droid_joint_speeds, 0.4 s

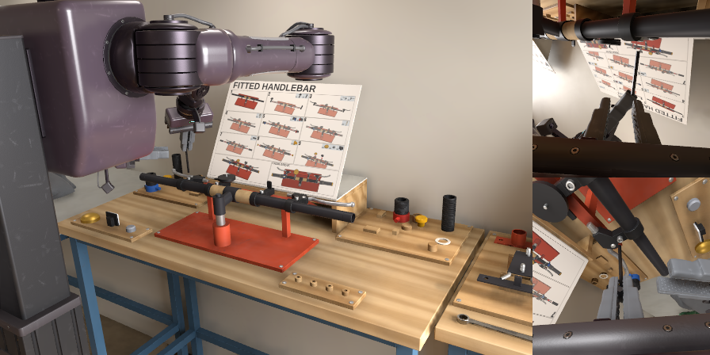R joints 86 19 -90 109 -61 -19 113, 457 113 214, 27 46 -85, -87 50 -1, 4. L joints 55 83 -124 131 46 10 45, 404 145 205, 74 -67 -9, 67 74 0, 26. Torso joints 809. Base. Camera -479 -784 545, 78 54 -32, 55 -83 -5

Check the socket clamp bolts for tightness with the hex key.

[0.08, 0.46, 0.01, 0.14, 0.11, 0.53, -0.74, 1.00, 0.01, 0.01, 0.00, 0.01, -0.01, 0.00, 0.00, 0.76, -0.004, 0.000, 0.000, 0.000]
